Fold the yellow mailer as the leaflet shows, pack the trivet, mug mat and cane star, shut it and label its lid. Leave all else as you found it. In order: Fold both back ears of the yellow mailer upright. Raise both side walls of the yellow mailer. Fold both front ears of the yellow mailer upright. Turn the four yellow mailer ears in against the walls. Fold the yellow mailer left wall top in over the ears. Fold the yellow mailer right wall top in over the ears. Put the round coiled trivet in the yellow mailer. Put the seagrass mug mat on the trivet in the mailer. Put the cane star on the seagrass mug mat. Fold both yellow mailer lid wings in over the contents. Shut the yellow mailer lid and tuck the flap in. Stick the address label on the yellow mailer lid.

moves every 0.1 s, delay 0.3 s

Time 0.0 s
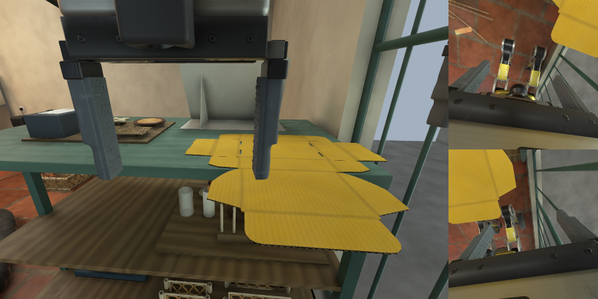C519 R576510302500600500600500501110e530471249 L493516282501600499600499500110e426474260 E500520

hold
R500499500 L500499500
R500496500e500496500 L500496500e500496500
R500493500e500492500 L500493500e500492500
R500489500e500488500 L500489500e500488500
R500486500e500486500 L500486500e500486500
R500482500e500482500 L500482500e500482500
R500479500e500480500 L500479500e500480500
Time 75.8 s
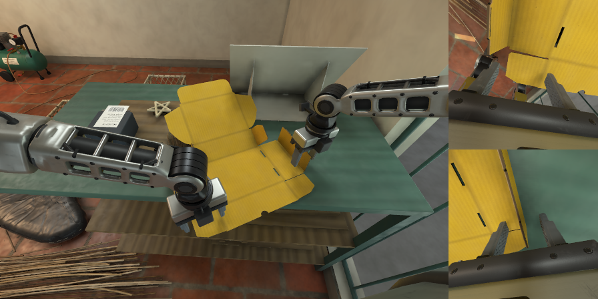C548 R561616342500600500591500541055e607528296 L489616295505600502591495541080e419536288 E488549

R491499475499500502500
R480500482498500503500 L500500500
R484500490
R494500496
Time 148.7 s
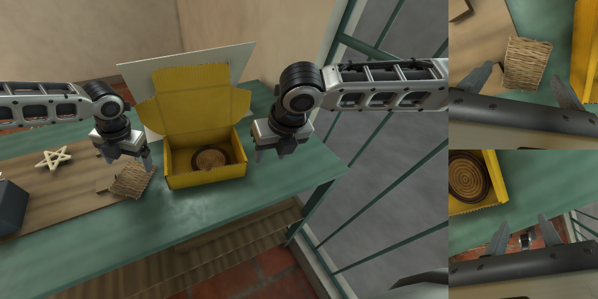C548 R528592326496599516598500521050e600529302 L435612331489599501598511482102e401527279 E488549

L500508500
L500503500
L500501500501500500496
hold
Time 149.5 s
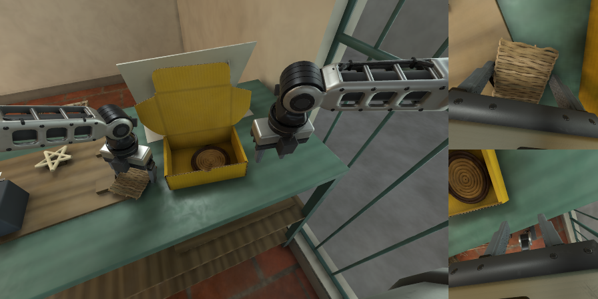C548 R528592326497599516598500521050e600529302 L435621331489599502598511482094e402532280 E488549

L500500500500500500496
hold
hold
L500500500500500500506
hold
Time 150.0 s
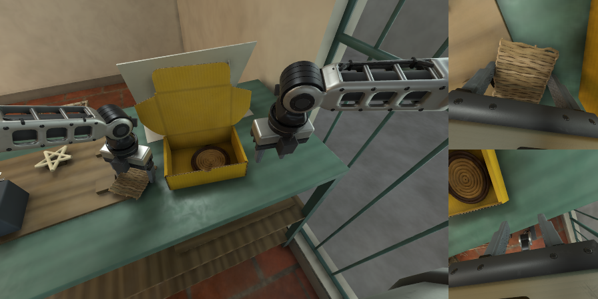C548 R528592326497599516598500521050e600529302 L435621331489599502598511482089e402532280 E488549

hold
L500496500
L500490500
L500475500500499500500e495484497
L500462500501497500500e492477495
L501455501503495499500e491474493
L505457502503492498500
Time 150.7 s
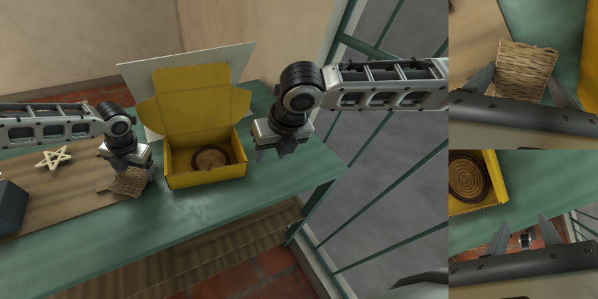C548 R529592326497599516598500521050e601529302 L435617331489599502598511482089e401529279 E488549

L516465507504489497500
L528476512505489496500
L537488516505490497500
L541496518504490497500e528500520
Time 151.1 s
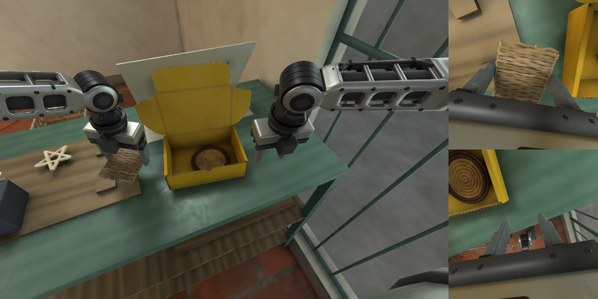C548 R528592326497599516598500521050e601529302 L438598332492599506599509494089e399519277 E488549

L543501517504491497500e531501520
L543501517505491497500
L542502517505491497500
L542501517504491497500
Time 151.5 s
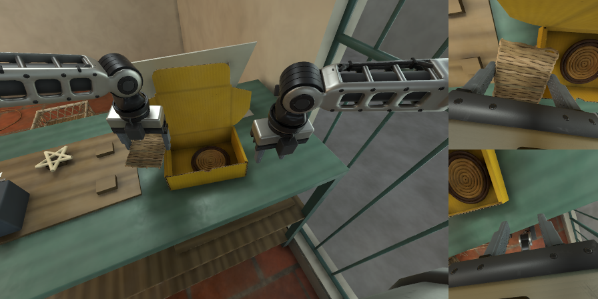C548 R528593326497599516598500521050e600529302 L455596339494599511599505509089e409520284 E488549

L543502515503494498500
L544504513502497499500
L544505511e542507510
L540505509e541505508
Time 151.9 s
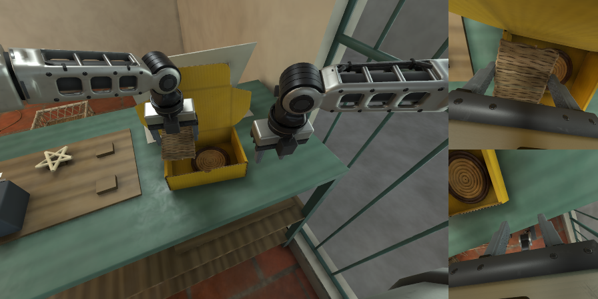C548 R528592326497599516598500521050e600529302 L473597346496599516598500522089e424523291 E488549

L525503506
hold
L500500501
L500500500
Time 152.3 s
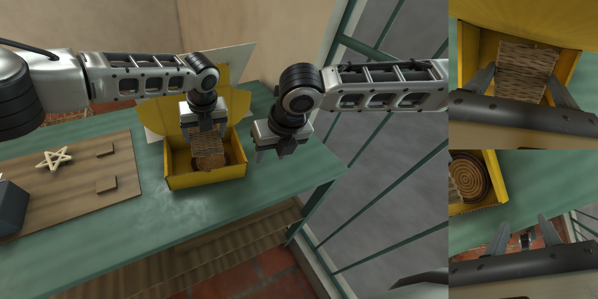C548 R528593326497599516598500521050e600529302 L489599350496599516597500523089e439526294 E488549

L501503500500500500490
L500518499
L499534500
L499541500
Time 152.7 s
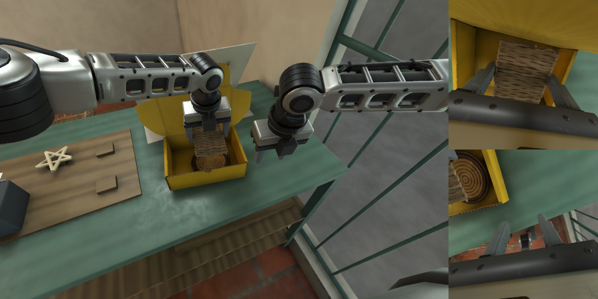C548 R528593326497599516598500521050e600529302 L489599350496599517597500522089e440526294 E488549

L500538500
L500529500
L500520500501500500515
L500510500
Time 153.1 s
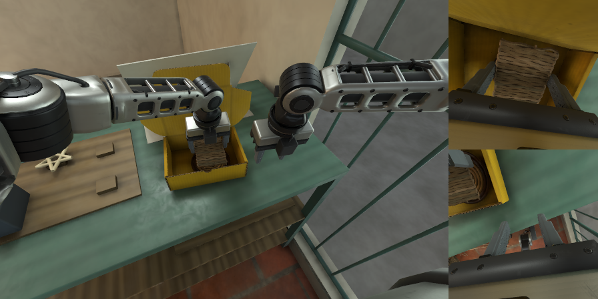C548 R528593326497599516598500521050e600529302 L489615350496599516597500523089e443536293 E488549

L500504500
hold
hold
hold
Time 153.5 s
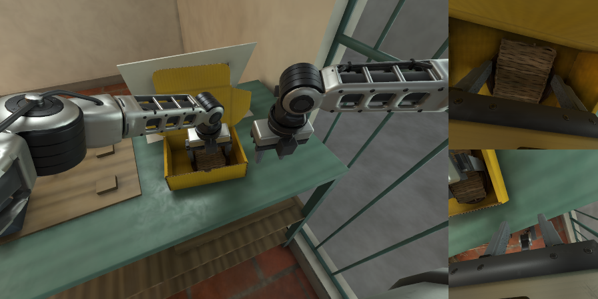C548 R528592326497599516598500521050e600529302 L489620350496598517597500523104e444539293 E488549

L500471500e493478503
L497444499500500500488
L483440497500499501500
L467456493500498501500
L448474490501498500500e448475489
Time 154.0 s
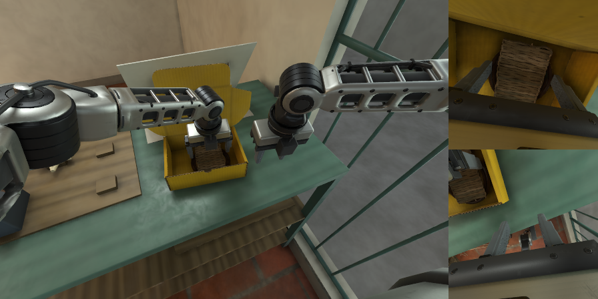C548 R528593326496599516598500521050e600529302 L489609350496598518597500522096e441531294 E488549

L436488487502498500500
L431495486502497501500
L431497486502497501500e446492473
L431496487502497501500e450492469
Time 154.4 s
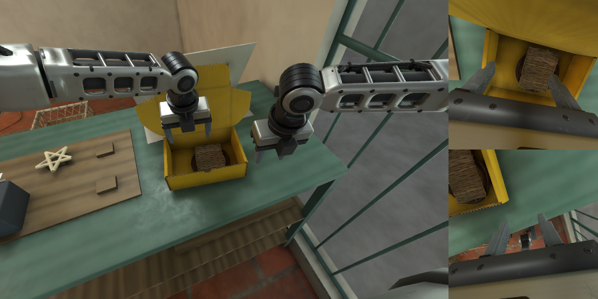C548 R528593326496599516598500521050e600529302 L469596346495598520597500525092e420521289 E488549

L431496487502497501500e455495467
L431497488502497501500e459495464
L431497491502497501500
L431497498502497501500
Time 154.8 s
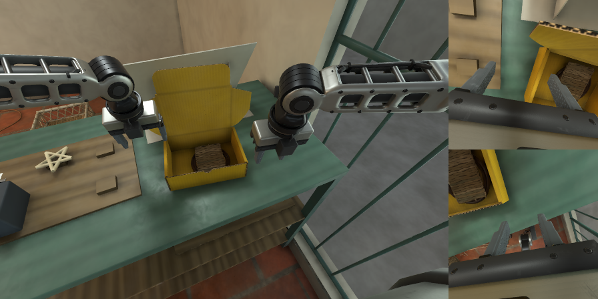C548 R528593326496599516598500521050e600529302 L439594341493597523596500529092e398518276 E488549

L431498504502496501500
L431499510502496501500
L431499513502497502500e492505489
L432498515503497502500e496505495
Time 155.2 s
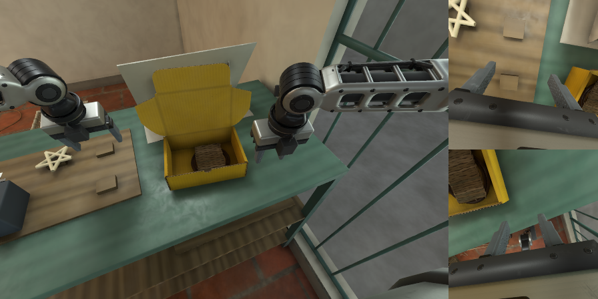C548 R528592326496599516598500521050e601529302 L410593339491596526594500534092e386518262 E488549

L433501515503497501500e499508499
L438514512503497501500e502515504
L447524508503497501500e505517508
L468520504e504515506
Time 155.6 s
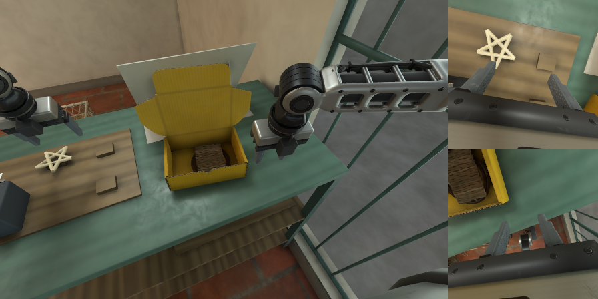C548 R528593326497599516598500521050e600529302 L381593345488595529592500538092e383522259 E488549

hold
hold
L501499500500500501500
hold
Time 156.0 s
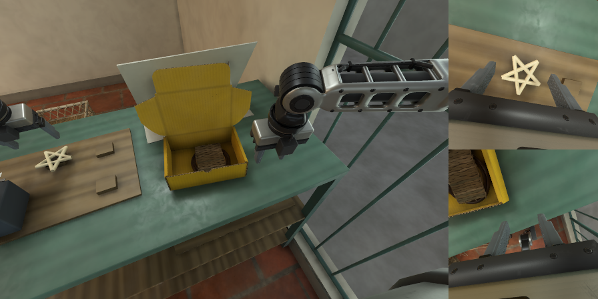C548 R528592326497599516598500521050e601529302 L366599347487594531592499540092e385526262 E488549

L501503501
L504517501
L505533501
L504537500
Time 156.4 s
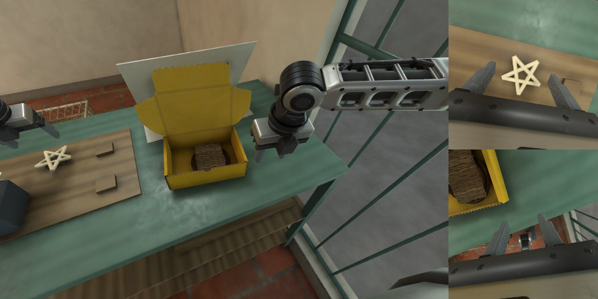C548 R528592326497599516598500521050e601529302 L366599347486594531591500540092e385527262 E488549

L502532500
L501524500
L500517500
L500509500
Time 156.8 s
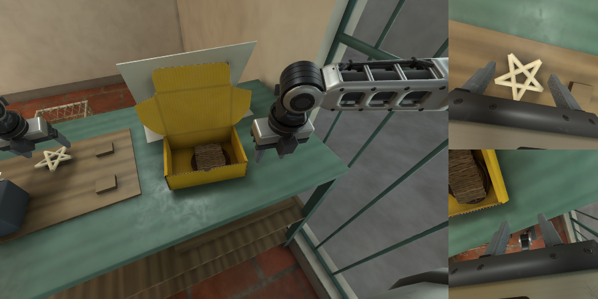C548 R528592326497599516598500521050e601529302 L367613347486594531592500540092e387534265 E488549

L500503500
hold
L500499500500500500497
hold
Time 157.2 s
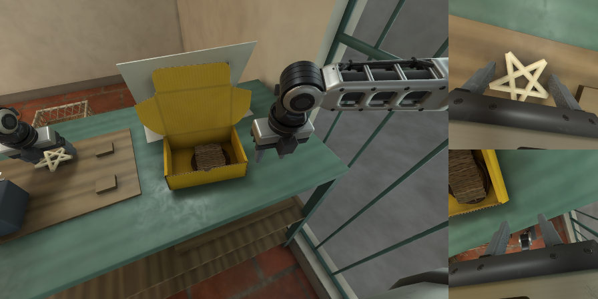C548 R528592326497599516598500521050e600529302 L367618347486594531591500540092e389537266 E488549

hold
L500500500500500500497
hold
L500500500500500500497
hold
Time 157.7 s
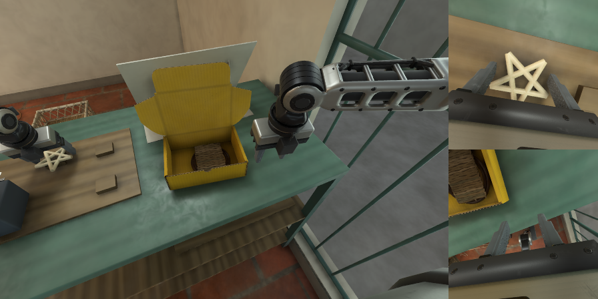C548 R528592326497599516598500521050e600529302 L367618347486594531591500540086e389537265 E488549

L500500500500500500497
hold
L500500500500500500497
hold
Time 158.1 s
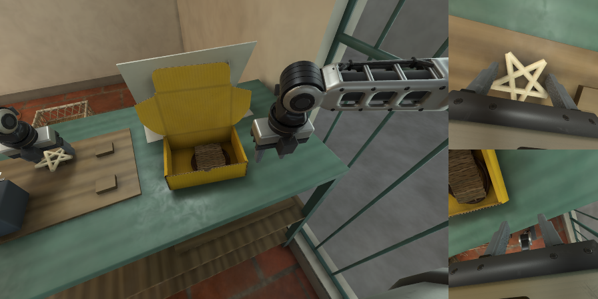C548 R528592326497599516598500521050e600529302 L367618347486594531591500540080e389537265 E488549

L500500500500500500497
hold
L500500500500500500497
hold
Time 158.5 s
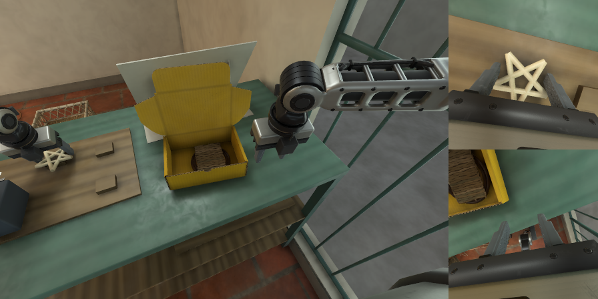C548 R528592326497599516598500521050e600529302 L367618347486594531591500540074e389537265 E488549

L500500500500500500497
hold
L500500500500500500497
hold
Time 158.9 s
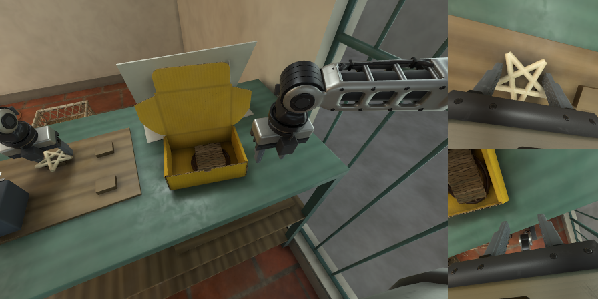C548 R528592326497599516598500521050e600529302 L367618347486594531591500540068e389537265 E488549

L500500500500500500497
hold
L500500500500500500497
hold
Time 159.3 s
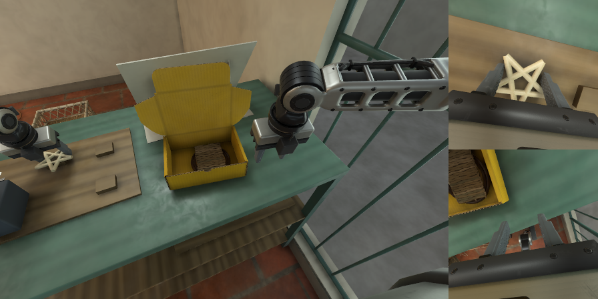C548 R528592326497599516598500521050e600529302 L367618347486594531591500540062e389537265 E488549

L500500500500500500497
hold
L500500500500500500497
hold
